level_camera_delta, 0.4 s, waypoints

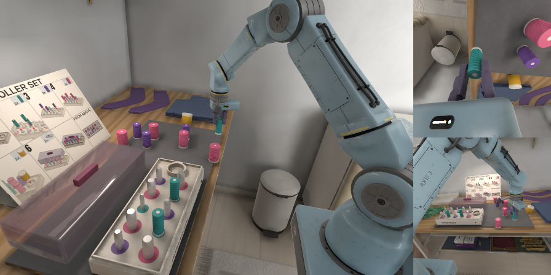R 67 399 830, 0 100 1, -99 0 -13, 23. Base. Camera 523, 4 50 87, 100 -7 0

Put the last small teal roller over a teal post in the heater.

R463468429500525500478
